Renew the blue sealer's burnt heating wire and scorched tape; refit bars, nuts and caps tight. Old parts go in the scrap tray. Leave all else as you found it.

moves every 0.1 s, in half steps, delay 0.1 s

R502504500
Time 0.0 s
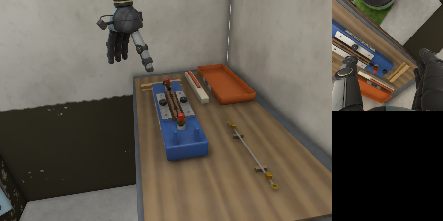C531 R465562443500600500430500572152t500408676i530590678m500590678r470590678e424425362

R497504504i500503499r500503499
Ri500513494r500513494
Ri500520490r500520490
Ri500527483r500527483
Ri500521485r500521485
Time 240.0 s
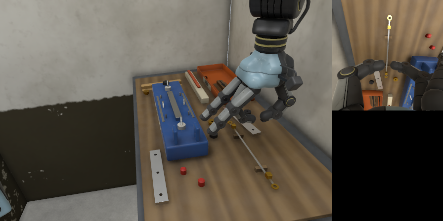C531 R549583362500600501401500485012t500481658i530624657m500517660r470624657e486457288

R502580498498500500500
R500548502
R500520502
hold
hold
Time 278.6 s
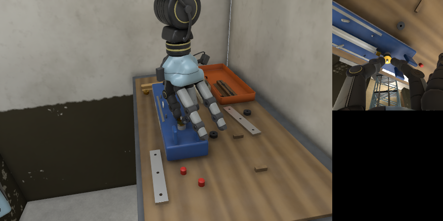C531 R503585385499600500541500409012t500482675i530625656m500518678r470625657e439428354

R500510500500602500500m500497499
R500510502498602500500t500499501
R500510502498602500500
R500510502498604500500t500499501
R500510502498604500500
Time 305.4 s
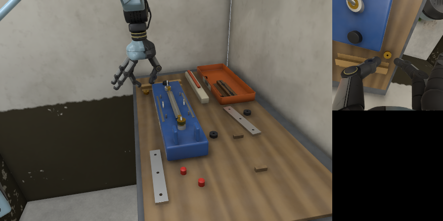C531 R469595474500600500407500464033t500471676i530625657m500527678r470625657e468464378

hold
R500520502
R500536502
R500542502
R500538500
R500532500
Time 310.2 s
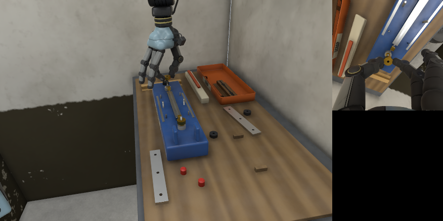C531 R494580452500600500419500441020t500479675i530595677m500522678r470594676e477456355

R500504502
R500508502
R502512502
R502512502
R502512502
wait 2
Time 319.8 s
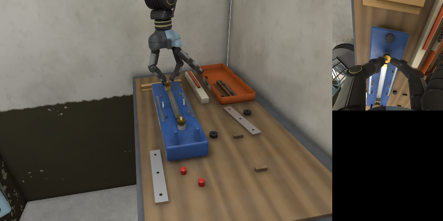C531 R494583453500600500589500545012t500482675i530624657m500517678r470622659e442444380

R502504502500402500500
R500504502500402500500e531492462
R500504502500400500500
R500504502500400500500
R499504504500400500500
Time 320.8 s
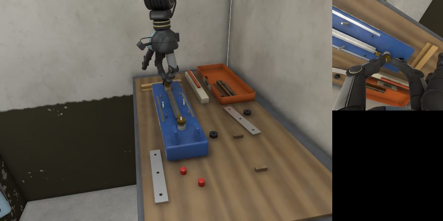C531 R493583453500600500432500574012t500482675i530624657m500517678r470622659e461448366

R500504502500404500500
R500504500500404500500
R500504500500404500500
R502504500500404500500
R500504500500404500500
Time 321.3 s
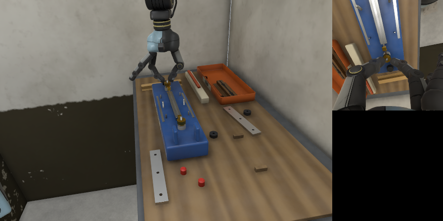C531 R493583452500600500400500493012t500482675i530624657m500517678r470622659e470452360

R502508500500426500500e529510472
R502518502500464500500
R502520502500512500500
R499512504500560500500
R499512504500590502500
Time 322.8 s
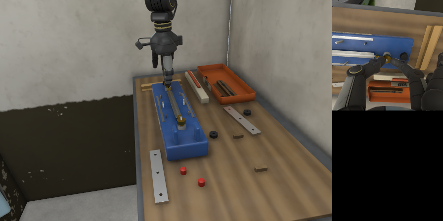C531 R494584453501600500501500600011t500482676i530624657m500517678r470622659e453446373

R502512502500604500500
R502512502502602500500t500497501
R502512502502602500500
R502512502500604500500
R502512502500604500500t500497502
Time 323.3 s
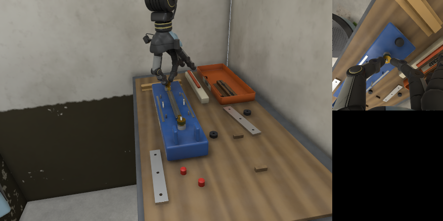C531 R494585452500600499581500559011t500481676i530624657m500516678r470622659e444445380

R500512502500602500500e462490512
R502510500502602500500
R502512500500604500500
R500512502500604498500
R500512502500602498500t500497501
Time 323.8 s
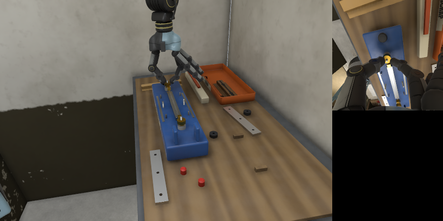C531 R494585452499600500595500470011t500482676i530624657m500516678r470622659e436446386

R502512500500602498500
R502512502500604500500
R502512502500604500500m500500501
R502510502498602500500
R502510502498600500500
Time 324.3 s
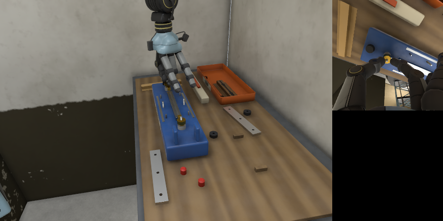C531 R493585452499600500533501406012t500481676i530624657m500516678r470622659e426448393

R502510502498600498500
R502510502500600498500
R502512502500600500500m500500499
R502510502500596500500
R502502502498566500500t500497501
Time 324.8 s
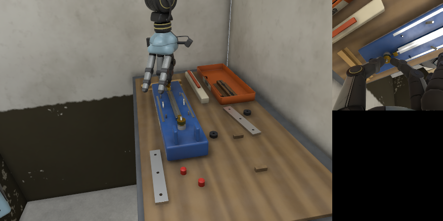C531 R493585452500600501448501415012t500481676i530624657m500517678r470622659e416451400

R502494502498530500500
R504494503
Rt500499500
Rt500502499
hold
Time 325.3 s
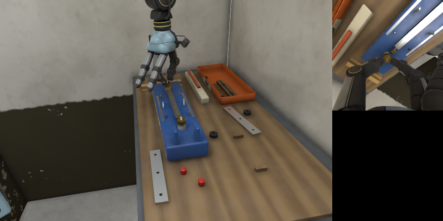C531 R493583452500600500437500422014t500479676i530624657m500517678r470622659e414451401

R502502500500498500500
R502502500500468500500
R504504501500430500500
R504504501500408500500
R504504503500404500500
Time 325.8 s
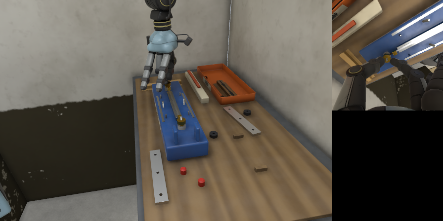C531 R493583452500600500475500403013t500481676i530624657m500517678r470622659e419449397

R502502502500404500500
R504504503498402500500
R504504503500400500500
R503502505500400500500
R504502503500400500500
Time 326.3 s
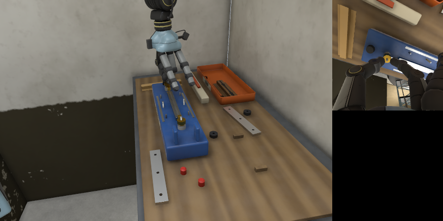C531 R494583452500600500562500421013t500481676i530624657m500517678r470622659e428446390

R504504503500400502500
R501504504500400502500
R503504505500400500500
R501504504500400500500
R502504502500400500500
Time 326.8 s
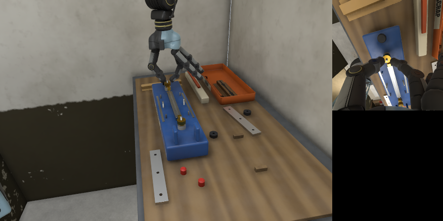C531 R494583452500600500600500503013t500481676i530624657m500517678r470622659e437445384

R502504502500400500500
R500502502500400500500
R499504504500402500500
R499504504500402500500
R500508502498412502500
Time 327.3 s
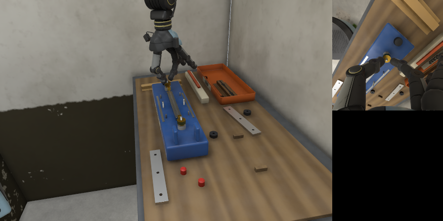C531 R494583453501600500558499581013t500481676i530624657m500517678r470622659e446445377

R500514502498448502500
R502520502500496500500
R502516502502550500500
R502510500500586500500
R504510503500600500500
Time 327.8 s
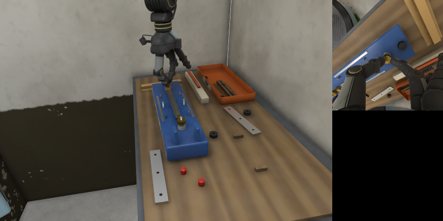C531 R494585452500600500565500576012t500481675i530624657m500517678r470622659e446446378

R502510502500604500500t500500501
R502510500500604500500
R502510502500604500500
R502510502500604500500m500499501
R502510500500602498500
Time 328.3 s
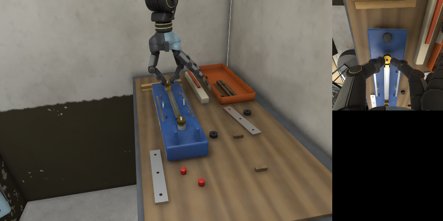C531 R494585452499600500600501492012t500482676i530624657m500517678r470622659e437446385

R502510500500602498500
R502510500500604500500m500499500e461494516
R502510500500604500500t500500501e461496516
R502510500500604500500
R502510502498584498500
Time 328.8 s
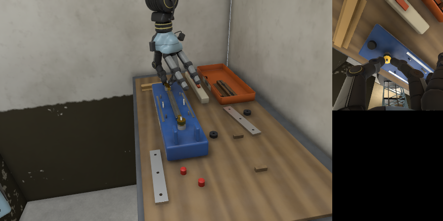C531 R493585452499600500554501416012t500481676i530624657m500517679r470622659e428447391

R504510503498544498500m500499499
hold
R504510501
R502504502500500500500 B500500500
Rt500499500
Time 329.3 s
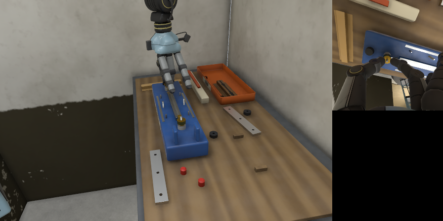C531 R493585452500600500537500407012t500481676i530624657m500517678r470622659e425447393

hold
R501508504
Rm500501500
R502504500
R504506501500526500500
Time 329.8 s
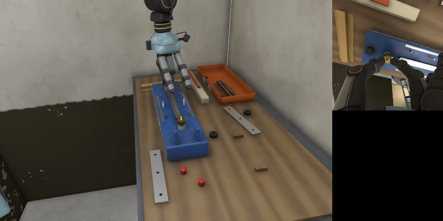C531 R493585452500600500537500407012t500481676i530624657m500517678r470622659e425447393

R504508501500560500500
R502510500498582500500
R502512500498588500500m500499500
R504512503498592500500
R504510501500596500500
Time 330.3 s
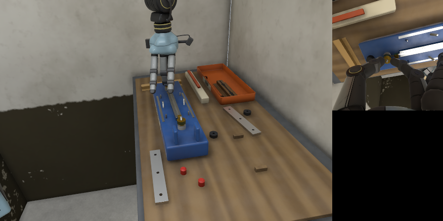C531 R493585452500600500470500405013t500481676i530624657m500517678r470622659e418451399

R504508501500582500500t500501500
R502498500500546500500m500499500
R504492501498516500500
R504494501
hold
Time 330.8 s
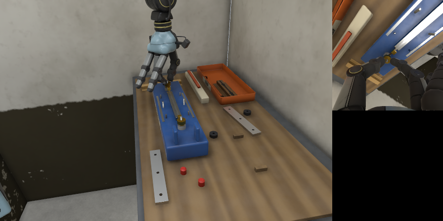C531 R493584452500600500437500423011t500482676i530624657m500516678r470622659e414452401

Rt500499500
hold
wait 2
R500504502
R498504502
hold
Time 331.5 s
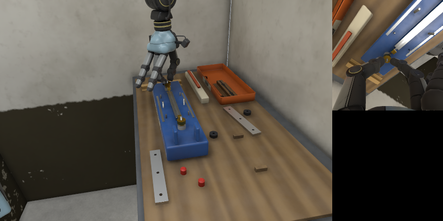C531 R493584452500600500437500423012t500481676i530624657m500516678r470622659e414452402

hold
hold
R504504501500460500500
R504504501500422500500
R506502499500406502500
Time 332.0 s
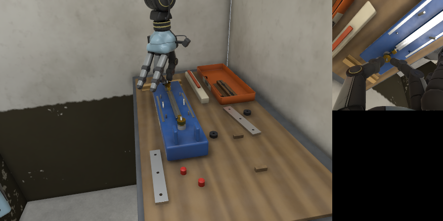C531 R493584452500600500460500408012t500481676i530624657m500516678r470622659e416450399

R504504501500404502500
R504504503500404500500
R502502502500402500500
R502502502500400500500
R503504505500400500500
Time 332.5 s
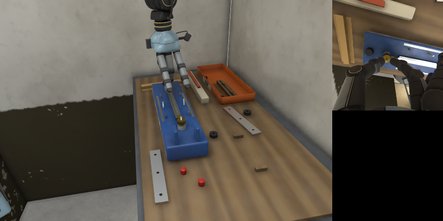C531 R493584452500600500548500412012t500481676i530624657m500516678r470622659e426447392

R504504503500402500500
R504504503500402500500
R504504503500400500500
R503502505500400500500
R501502504500400500500
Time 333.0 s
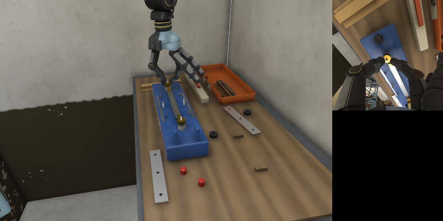C531 R494584452501600500599499486012t500481676i530624657m500516678r470622659e435445385

R499502504500400500500
R502504502500402502500
R502504502498402502500
R502504502498400500500
R497504504500400500500
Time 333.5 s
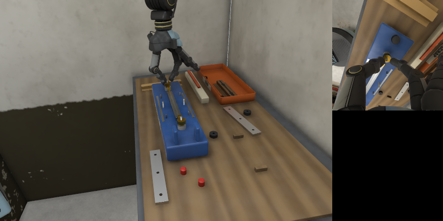C531 R494583453501600500571500571012t500481676i530624657m500516678r470622659e444445379

R500504502500402500500
R502504502500402500500
R500504502500400502500
R500504502500400502500
R500504502500400500500
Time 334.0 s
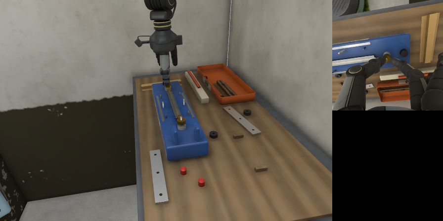C531 R493583453500600500486500599012t500481676i530624657m500516678r470622659e454446372

R500504502500402500500
R498504500500402500500
R502504500500404500500
R500504500500404500500
R500504500500404500500
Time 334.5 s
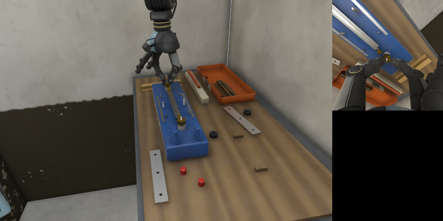C531 R493583452500600501413500550012t500481676i530624657m500516678r470622659e463449365

R502504500500404500500
R502504500500406500500
R502504500500406500500
R500504500498404500500e534514465
R502504500498404500500
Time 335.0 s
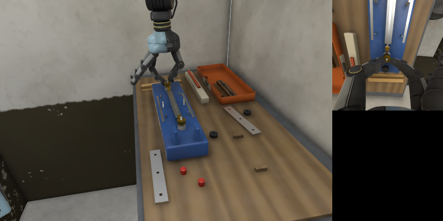C531 R493583452500600500407500464012t500481676i530624657m500516678r470622659e473454358

R502506500500408500500
R502510502500436500500
R502518502500476502500
R501518504500528502500
R500512502500572500500
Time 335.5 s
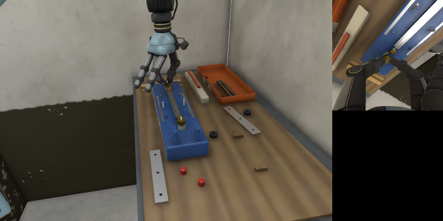C531 R493585452499600500427500432011t500482675i530624657m500517678r470622659e478458356

R500512502500594500500t500499501
R500512502500598502500
R502512502500598502500
R500512502498600502500
R500512502498600502500t500499502
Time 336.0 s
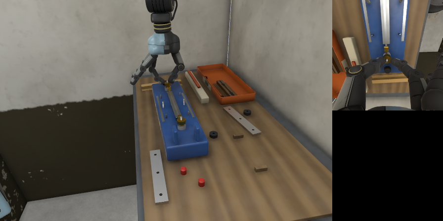C531 R493585452500600501401500512012t500482675i530624657m500517678r470622659e468452362

R502512502500600502500
R502512502500600502500
R502512502500602502500
R502512502500602502500
R502512502500602500500t500498501
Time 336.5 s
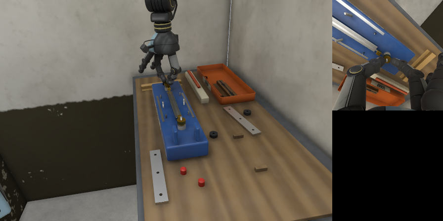C531 R493585453500600501448500586012t500482676i530624657m500517678r470622659e458448369

R502512502500604500500
R502512502500604502500
R502512502500602502500
R502512502500602500500t500498501
R502512502502602500500m500498500
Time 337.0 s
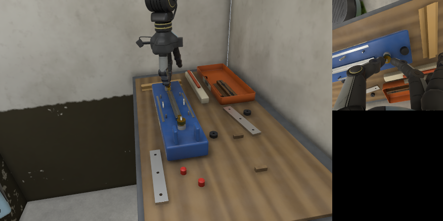C531 R494585453500600500537500593012t500482676i530624657m500517678r470622659e448446377

R502512500502602500500
R502512500500604500500t500498501
R502512500500604500500
R502512500500602500500m500499499
R502512500500602498500t500497501
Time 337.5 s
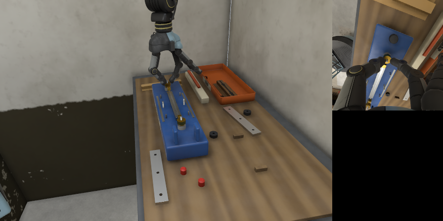C531 R494585452500600500597500526011t500482676i530624657m500517678r470622659e439446383

R502512500500602498500
R502512500500604500500
R502512500500604500500
R500512500500602500500e459496517
R500512500498602498500e459496517
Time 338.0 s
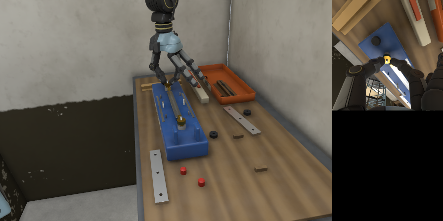C531 R493585452499600500579501438012t500481676i530624657m500517678r470622659e430447390

R502512500498602498500e456500521
R502512502500604500500m500499500
R502510502500604500500
R502510502498602500500t500498502
R500512502498602500500
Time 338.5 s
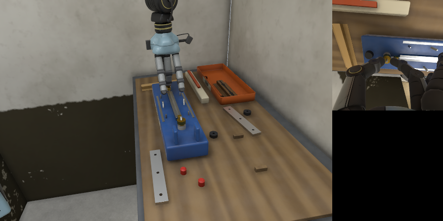C531 R493585452499600500498500400012t500481676i530624657m500516678r470622659e421450397

R500512502498600500500
R502510502498596500500
R502504502498566500500m500499500
R502496500500530500500t500498501
R504494499
